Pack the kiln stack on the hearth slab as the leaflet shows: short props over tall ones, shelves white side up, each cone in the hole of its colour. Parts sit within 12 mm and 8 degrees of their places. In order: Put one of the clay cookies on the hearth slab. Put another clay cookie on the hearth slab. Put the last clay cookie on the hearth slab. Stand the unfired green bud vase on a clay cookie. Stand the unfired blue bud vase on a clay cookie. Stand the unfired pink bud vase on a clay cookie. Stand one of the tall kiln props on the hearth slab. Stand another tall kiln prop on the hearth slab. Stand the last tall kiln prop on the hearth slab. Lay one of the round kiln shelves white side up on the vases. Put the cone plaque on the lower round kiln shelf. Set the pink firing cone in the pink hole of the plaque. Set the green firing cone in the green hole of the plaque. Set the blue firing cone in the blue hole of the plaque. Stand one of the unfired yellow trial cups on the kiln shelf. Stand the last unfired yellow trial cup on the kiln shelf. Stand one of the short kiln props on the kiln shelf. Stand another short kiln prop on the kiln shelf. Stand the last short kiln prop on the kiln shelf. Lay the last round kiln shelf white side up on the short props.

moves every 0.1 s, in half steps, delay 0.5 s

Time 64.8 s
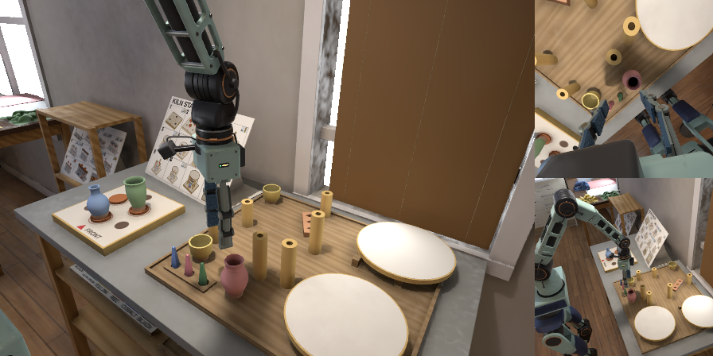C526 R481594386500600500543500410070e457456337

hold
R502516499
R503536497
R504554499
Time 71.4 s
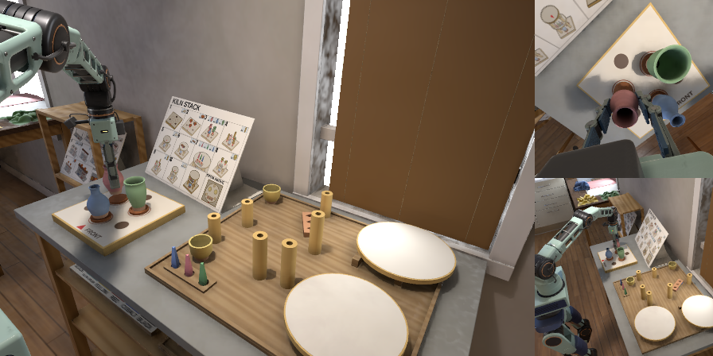C526 R390609470500600500543500410053e410510389

hold
R500502500500500500512
hold
R500500500
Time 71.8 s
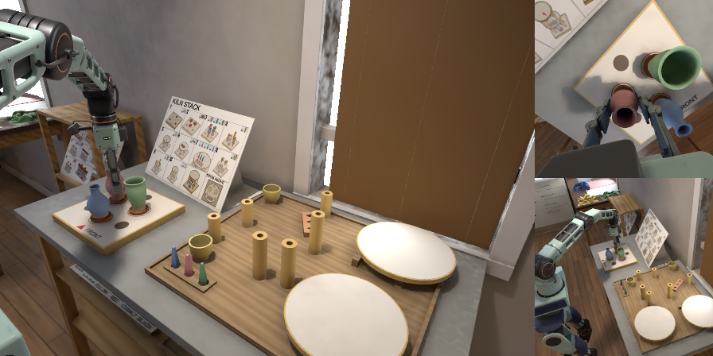C526 R391613470500600500543500410053e410513390

hold
R500490500
R500474500
R500450500
R502428499
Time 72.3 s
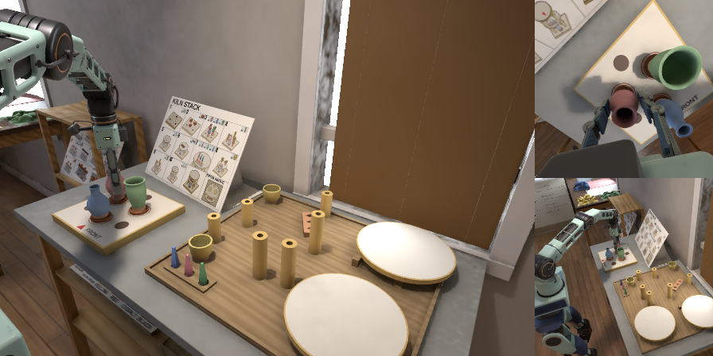C526 R391613470500600500543500410065e410513390

R509420495
R518424488502498499500
R533438478
R549454468500498497500
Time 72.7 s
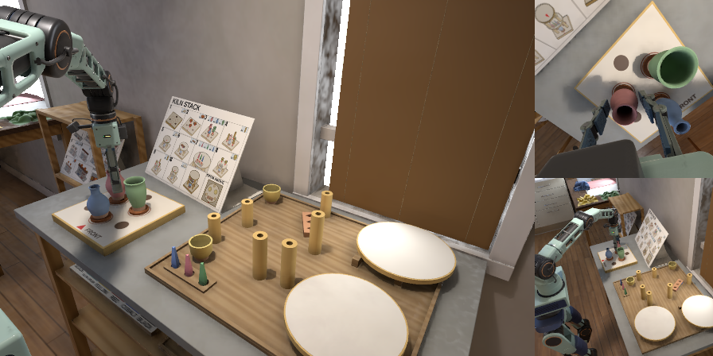C526 R391610470500600500543500410065e410511390

R564470458500498497500
R578486446502498496500
R588494440502496496500
R588498440501496494500e547444459
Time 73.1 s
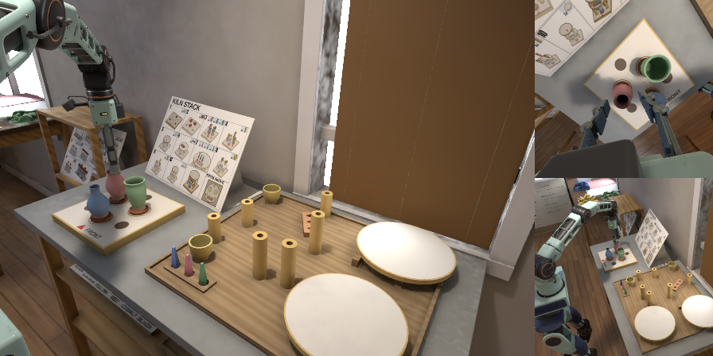C526 R393594469500600501544501410065e412499386

R588500440502496493500
R588502438502496493500
R587500439502496493500
R590500439502496493500
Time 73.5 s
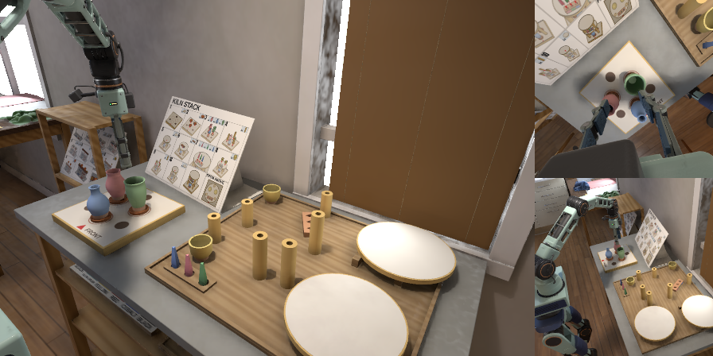C526 R406587459503600503545501411065e419482378

R590500439503496495500
R588500440501496494500
R588502440501494494500
R590502439502494493500
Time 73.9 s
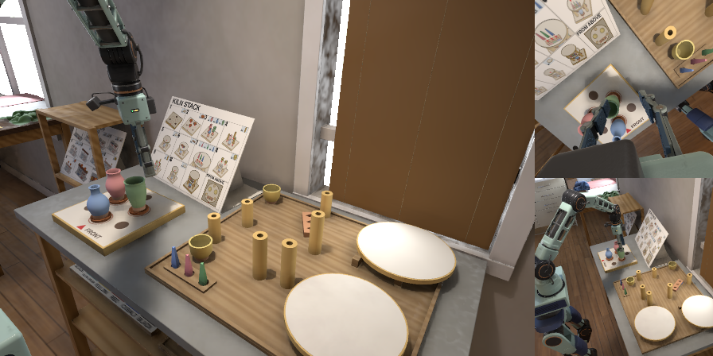C526 R426587446507600506548501412065e428470369

R590500439503496495500
R587500442503496495500
R588502440502496493500
R588500440502496493500e534488462
